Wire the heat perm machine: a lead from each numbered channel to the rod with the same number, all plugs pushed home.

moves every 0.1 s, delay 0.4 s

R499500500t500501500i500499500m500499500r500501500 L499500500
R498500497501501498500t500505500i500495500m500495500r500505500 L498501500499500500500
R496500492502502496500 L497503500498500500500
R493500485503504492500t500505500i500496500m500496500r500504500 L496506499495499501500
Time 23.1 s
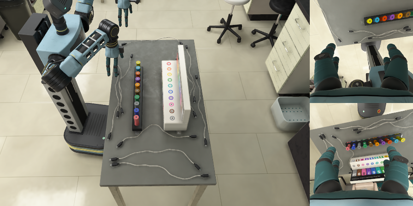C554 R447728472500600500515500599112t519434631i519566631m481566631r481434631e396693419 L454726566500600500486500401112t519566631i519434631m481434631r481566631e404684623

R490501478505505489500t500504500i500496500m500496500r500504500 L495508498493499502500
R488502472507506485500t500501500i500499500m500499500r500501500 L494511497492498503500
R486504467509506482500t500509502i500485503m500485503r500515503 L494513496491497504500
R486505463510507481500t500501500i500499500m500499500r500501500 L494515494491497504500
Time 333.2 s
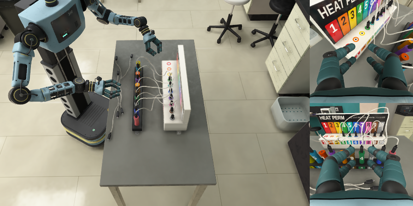C554 R442783476597524505505500400028t518478631i519522631m481522631r481477631e330744435 L499785558547560435421496439027t519522631i519478631m481479631r481522631e407768629

R495511470486480507500 L472483499510512511500
R495512466486481508500 L468483495511512511500
R494514463486481508500 L466484492512511511500
R494514462485482509500 L464487490512510510500
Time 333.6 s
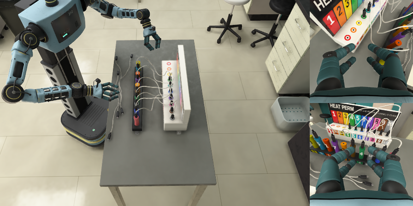C554 R440785471592532522527488404028t518478631i519522631m481522631r481478631e326735431 L495781564531573439414493449027t519522631i519478631m481479631r481522631e414762635

R493515461484483510500 L463490490513510510500
R493515461484484510500 L462494490513509509500
R493515461484484511500 L461498490513508509500
R493514463484485512500 L461502491513507507500
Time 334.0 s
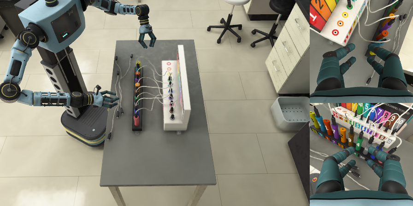C554 R438789461582545535548477416028t518478631i519522631m481522631r481478631e325731429 L484776562514583446410488459027t519522631i519478631m481479631r481522631e420757638

R493513464483485512500 L461507491512507507500
R494512465483486513500 L461511491512507506500
R494511466483487513500 L462514491511507505500e511495496
R495510468482488513500 L463517492510508503500e509496496
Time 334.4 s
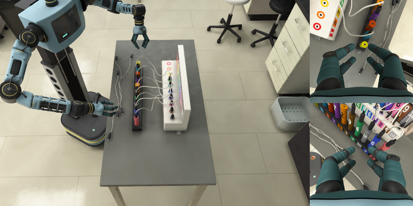C554 R436795448569560540566469431028t518478631i519522631m481522631r481478631e328729428 L472775559501591458407485465027t519522631i519478631m481479631r481522631e426753637

R495509469482488514500 L463520493510508502500e506500495
R496508471482488514500 L464523494509508501500
R496508472482488514500 L464525495508508501500
R497508474482488514500 L466527496508508499500
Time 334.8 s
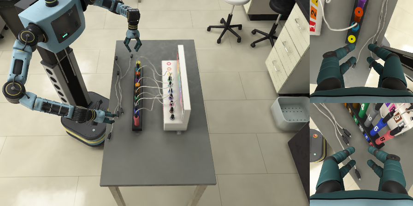C554 R434799436553576537580469449028t518478631i519522631m481522631r481478631e334728427 L459779556493596471406484470027t519522631i519478631m481479631r481522631e429753635

R497508476482488514500 L467528497508508498500
R498507479483488514500 L469530498508508497500
R498507483483488515500 L470531500508508496500
R499506488484488515500 L473531500508509495500
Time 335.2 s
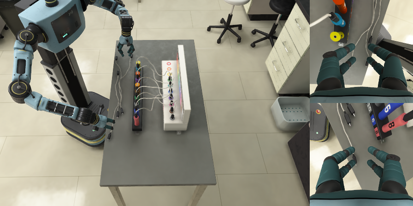C554 R432803426536589527591474467028t518478631i519522631m481522631r481478631e341726427 L447787554490598482404486478027t519522631i519478631m481479631r481522631e430753634

R500505492484488514500 L476531500508509495500
R500508497486490513500e527497508 L481532498508508495500
R500512502488491511500 L485532496508507495500
R500516505492494508500 L491530494
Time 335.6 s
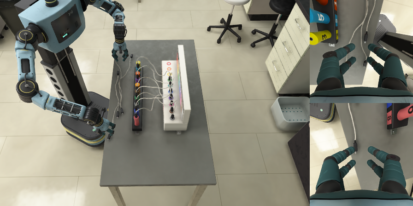C554 R431806418517598513598485485028t518478631i519522631m481522631r481478631e350726428 L437797553493599493401492486028t519522631i519478631m481479631r481522631e428757631

R500518507495496504500 L495525494503503497500
R500514506 L497517496
hold
L499503500
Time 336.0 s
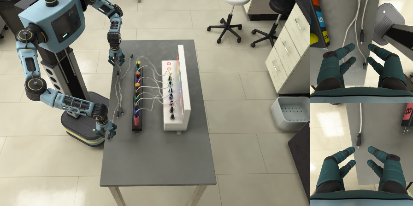C554 R431809417502600499600497498028t518478631i519522631m481522631r481478631e358725431 L431808553498600503400498494028t519522631i519478631m481479631r481522631e426761628

hold
hold
hold
hold
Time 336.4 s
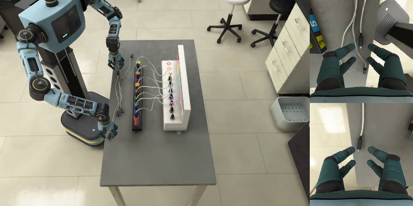C554 R431813418500600496600500500028t518478631i519522631m481522631r481478631e361727432 L431813551500600505400500496028t519522631i519478631m481479631r481522631e425763625

hold
R499498501
hold
hold
R499499501
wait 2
R498503504500503500500 L500503497
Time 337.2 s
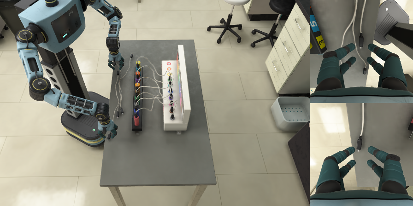C554 R431813418500600496600500500028t518478631i519522631m481522631r481478631e361727432 L431813551500600504400500496028t519522631i519478631m481479631r481522631e425763625

R497508508500507500500 L500508494500501500500
R497515513500511500500 L500515489500502500500
R497519516500513500500 L500520486500503500500
R498522518500511500500 L500522484
R499522518500507500500 L500522483
R499520514500504500500 L500520487
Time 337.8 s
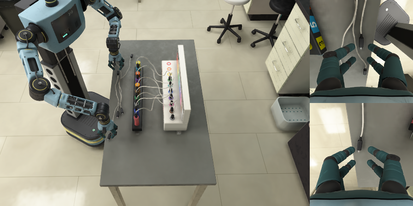C554 R431814419500600496600500497028t518478631i519522631m481522631r481478631e361727432 L431814550500600504400500496028t519522631i519478631m481479631r481522631e425763624

R500516509 L500516492
R500510505 L499510497
L499505499
R499502502
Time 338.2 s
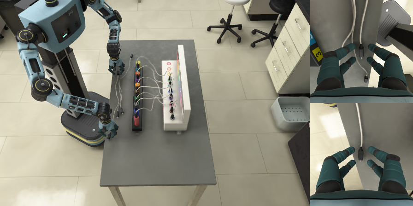C554 R430821425499600496599500485028t518478631i519522631m481522631r481478631e362731434 L431821545500600505400500498028t519522631i519478631m481479631r481522631e424766619

hold
L499503500i500499501
hold
L499501500
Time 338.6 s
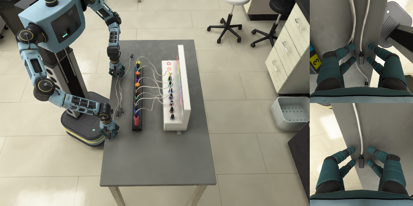C554 R430825427500600496599500483028t518478631i519522631m481522631r481478631e364733435 L431825543501600504400501498027t519522631i519479631m481479631r481522631e424767617

L499498500
L497496500
L495497500i500498501
Rt500499501 L493499500i500499501
L494503500
L496505500i500501499
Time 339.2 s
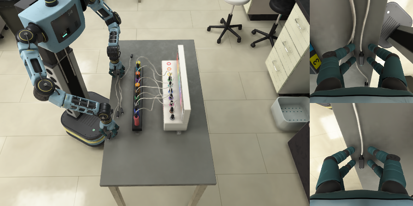C554 R430825427500600496599500483028t518478631i519522631m481522631r481478631e364733435 L431825543501600504400501498027t519522631i519479631m481479631r481522631e424767617

Li500501499
hold
hold
Rt500505500i500496500m500496500r500504500 Lt500496500i500505500m500504500r500495500
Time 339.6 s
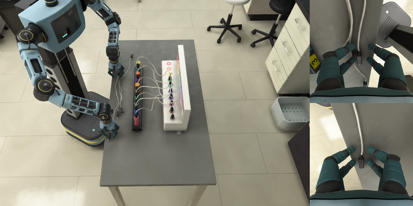C554 R430825427500600497599500483028t518478631i519522631m481522631r481478631e364733435 L430825543500600504400500499029t519522631i519477632m481479631r481522631e423767617

Li500504500
Rt500505500i500495500m500496500r500504500 L500501501i500504500m500504500r500495500
Rt500505500i500495500m500496500r500504500 Lt500496500i500504500m500504500r500495500
Rt500505500i500495500m500496500r500504500 Lt500496500i500504500m500504500r500495500
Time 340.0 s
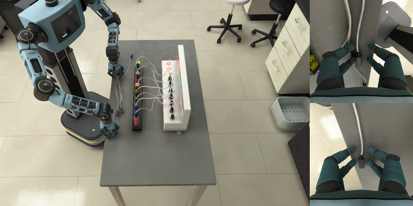C554 R430825427499600497599500483028t518478631i519522631m481522631r481478631e364733435 L429825543500600504400500499028t519522631i519478631m481479631r481522631e423768616

Rt500505500i500495500m500496500r500504500 Li500504500m500504500r500495500
Rt500505500i500495500m500496500r500504500 Lt500496500i500504500m500504500r500495500
Rt500505500i500495500m500496500r500504500 Lt500496500i500504500m500499500r500499500
Rm500495500r500504500 Li500504501m500499500
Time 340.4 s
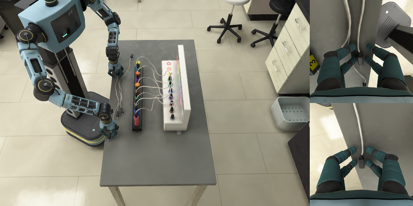C554 R430825427499600497599500483020t518482631i519518631m481518631r481482631e364733436 L429825543500600504400500499021t519518631i519481631m481483631r481517631e423768617

Rt500509496i500486494m500485494r500515494 Lt500500501i500501500m500502499r500497499
Rt500520490i500471483m500470483r500530483 Lt500491496i500516493m500519493r500481492
Rt500522487i500467478m500465477r500536477 Lt500481489i500530482m500534481r500467480
R499501500t500516492i500476486m500473485r500529485 Lt500475485i500537474m500541472r500459471
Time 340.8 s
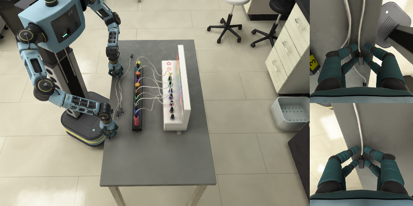C554 R430825427499600497599500483009t518487631i519512631m481514631r481485631e364733436 L429825543500600504400500499012t519513631i519485631m481485631r481513632e423768617

Rt500514493i500478487m500475486r500526486 Lt500481489i500530480m500536476r500462475
Li500529481m500535477r500463475
Rr500527486
hold
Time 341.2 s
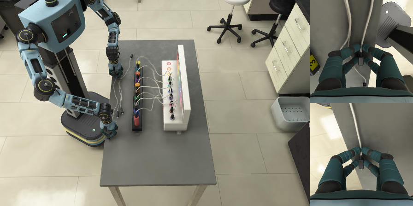C554 R430825427499600496599500483000t519492630i519508630m481512630r481487631e364733436 L429826543500600504400500499000t519508629i519492629m481487631r481512631e423768617

Ri500477487m500474486 Lt500482490
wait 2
R499499500 L500499500
R499493501 L500492499
R499484502 L501483498r500463476
R499471506 L502472495
R498463510501500499500i500478487m500475486e490481489 L504463493498501500500e511496494
R498460514506503496500e484481487 L506457491494501500500i500528482m500535478
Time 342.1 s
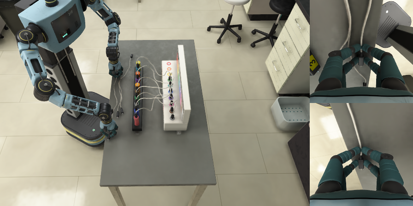C554 R430825427499600496599500483000t519492630i519508630m481512631r481487631e364733436 L429826543500600505400500499000t519507628i519492629m481488631r481512631e423768616

R498462518511505494500e479485488 L508456489489502501500
R498469521515507492500e476489489 L508458489487503501500t500483490r500464476
R498475522517507491500 L508462490486503501500m500534478
R498481521517507491500 L508467492487503501500
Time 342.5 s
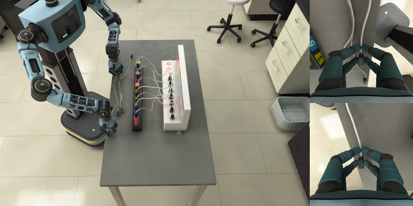C554 R430818428500600496599500483000t519492630i519508630m481512631r481487631e361729433 L430818541500600504400500499000t519507628i519492629m481488631r481512631e424767615

R498486520515506492500 L508472493489502501500
R498490517512505493500 L507478495492502501500
R499493513509504495500 L505483497494501500500
R499495508 L503490498
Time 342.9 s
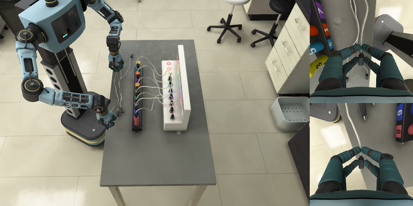C554 R430807435508599510597494476000t519492630i519508630m481512631r481487631e354725429 L433804537499600491400499502000t519507628i519492628m481488631r481512631e428765617

L501495499498500500500
hold
R499499502501500500500
hold
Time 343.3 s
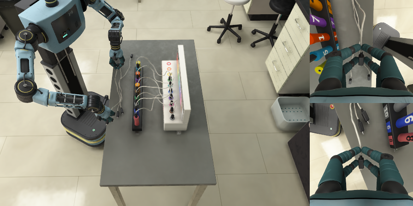C554 R430803441517596523595490469000t519492630i519508630m481512631r481487631e348725428 L435796535498598480400498504000t519507628i519492628m481488631r481512631e429764619

hold
hold
hold
Lm500535478
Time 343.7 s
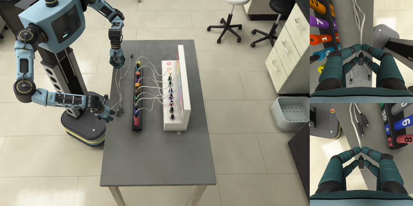C554 R430803441519595525594490468000t519492630i519508630m481512631r481487631e347725427 L436795534498598479400498504000t519507628i519492628m481488631r481512631e429763619

L500500502
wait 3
R499498505502501498500 L501495500499500500500
R499496510505503497500 L504490499497501500500
R499494516509505495500 L507483498495501500500
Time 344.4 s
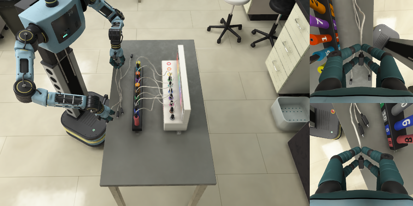C554 R430803442518595526594490468000t519492630i519508630m481512631r481487631e347725427 L436795534497598479400498504000t519507628i519492628m481488631r481512631e429763619

R499493521512506494500 L510477498493501501500
R499491528515508493500 L514472498492501501500
R500490534518509492500 L518468500491500501500
R500489538519510491500 L521467502490499500500m500534478
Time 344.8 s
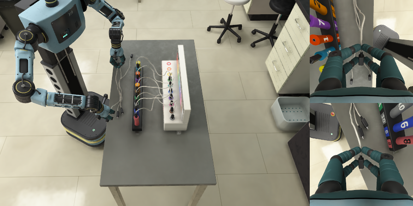C554 R430802443521594528593489466000t519492630i519508630m481512631r481487631e346725427 L437793534497597477400498505000t519507628i519492628m481488631r481512631e429763619

R500489542520511491500 L523467505490499499500
R500489544520512491500 L525469508490498499500
R501490546520512492500 L527471511491497498500
R501491547520513492500 L529474513491496498500
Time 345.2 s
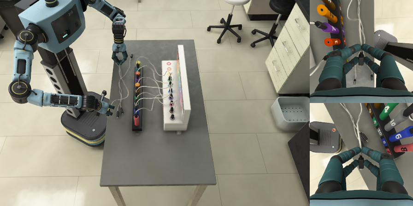C554 R430799453531586541589489456000t519492630i519508630m481512631r481487631e341726427 L442784533496595468400498505000t519507628i519492628m481488631r481512631e431761620

R501491549520513492500 L530477514491496497500
R501491550520514492500e493510504 L531481515490495497500
R501492551520514492500 L532484516490495496500
R501493552519514492500 L533488517491494496500
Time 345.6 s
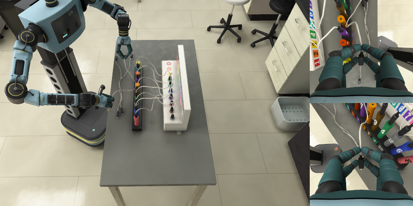C554 R431796467545571553581492442000t519492630i519508630m481512631r481487631e336728427 L450774535498591458400499503000t519507628i519493628m481488631r481512631e433758624

R501493552519514492500 L534493518491494495500
R501492553518514492500 L535498518492493495500
R500492553518514491500 L535502519492493495500
R500491553517515491500 L535506520492492494500
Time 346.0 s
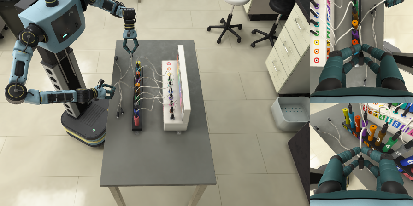C554 R432793484560554559570500429000t519492629i519508630m481512631r481487631e333732429 L461767540503585448400502498000t519507628i519493628m481488631r481512631e432756629

R500491552517516491500e497542525 L535510521491492494500
R500489553516517491500 L535513521491492493500
R500488554516518491500 L535515521491492493500
R501487554514519492500 L534517520490491492500
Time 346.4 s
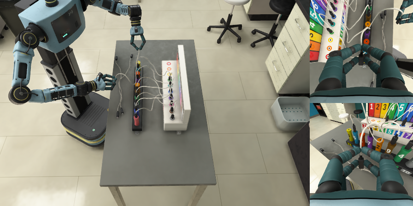C554 R433790501574535558559509420000t519492629i519508630m481512631r481487631e333739432 L473766545511580441401506490000t519507628i519493628m481488631r481512631e428755634

R501487555513520493500 L533519518489490492500
R503488555511521494500 L531520515487490491500
R506489554510522495500 L529520512487490491500
R510490550508523496500 L526519507486490491500
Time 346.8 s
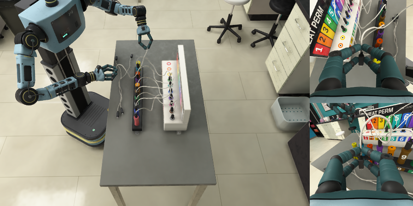C554 R434787518587517547544520412000t519492629i519508630m481512631r481487631e333753441 L485771552522572434403512480000t519507628i519493628m481488631r481512631e422757637

R515493545507523497500 L523519501485490491500
R521498537502520498500 L523521487483491492500
R527503528497515498500 L524522474480493494500
R531507518491509499500 L526524461478495496500
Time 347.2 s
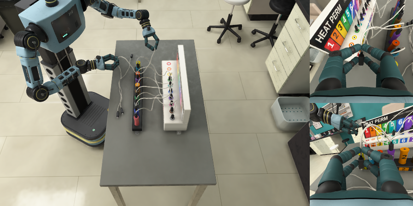C554 R437783535596506526524529407000t519492629i519508630m481512631r481487631e336768458 L496777557535559428407517468000t519507628i519493628m481488631r481512631e414761636

R533509510487505499500e529498525 L528524453476497498500
R536509505484502499500 L527520450476499499500
R537507503484500500500 L526514452477499499500
R536504503485499500500 L522508458480500499500
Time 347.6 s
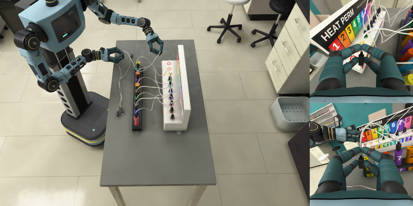C554 R444782547600503505504530405000t519492629i519508630m481512631r481487631e342776481 L505783553546541421411516456000t519507628i519493628m481488631r481512631e410767628

R532502503488499500500 L517504464483500499500
R525501503491499500500 L512501472486500499500
R518501501494500500500 L508500479490500499500
R510500500496500500500 L504500487494500500500
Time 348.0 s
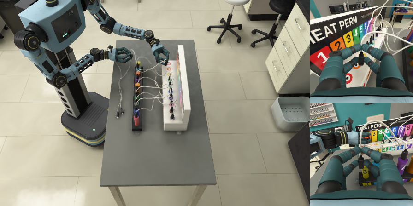C554 R457785549600502501501513401000t519492629i519508630m481512631r481487631e352775489 L515790538548518414412505452000t519507628i519493628m481488631r481512631e415772611

R504501500
L499499497
hold
L498500499
